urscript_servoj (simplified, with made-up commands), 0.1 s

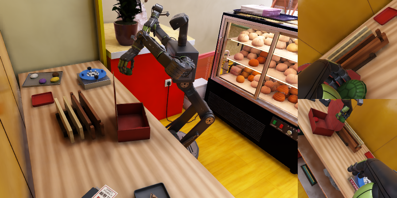R joints 126 63 -54 125 128 -93 33, 231 -169 358, 5 4 -100, 66 74 6, 96, tips 15 -12 123, 21 106 124, 4 106 125, -13 107 122, -28 104 102. L joints 126 59 -90 115 83 -102 75, 436 282 277, 1 0 -100, -91 -41 -1, 47, tips 16 -16 124, 22 -78 125, 3 -79 125, -12 -77 122, -28 -75 110. Torso joints 425. Base. Camera 469 1506 820, -12 -84 -52, -99 13 3
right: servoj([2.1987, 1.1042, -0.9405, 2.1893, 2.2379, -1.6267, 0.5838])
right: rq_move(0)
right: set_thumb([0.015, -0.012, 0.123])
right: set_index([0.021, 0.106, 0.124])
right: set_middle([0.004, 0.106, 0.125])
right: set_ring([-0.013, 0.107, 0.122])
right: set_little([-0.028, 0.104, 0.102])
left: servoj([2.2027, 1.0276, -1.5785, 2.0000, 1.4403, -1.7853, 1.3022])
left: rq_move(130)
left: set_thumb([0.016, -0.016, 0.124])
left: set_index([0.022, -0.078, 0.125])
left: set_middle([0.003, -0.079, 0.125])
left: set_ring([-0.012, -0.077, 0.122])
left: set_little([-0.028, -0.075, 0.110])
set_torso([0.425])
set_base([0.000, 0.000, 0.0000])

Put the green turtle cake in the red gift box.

right: servoj([2.1975, 1.1056, -0.9406, 2.1894, 2.2372, -1.6260, 0.5823])
left: servoj([2.2027, 1.0250, -1.5792, 1.9979, 1.4398, -1.7863, 1.3018])
left: rq_move(169)
left: set_thumb([0.016, -0.021, 0.123])
left: set_index([0.022, -0.075, 0.125])
left: set_middle([0.003, -0.077, 0.125])
set_base([-0.026, 0.003, 0.0757])
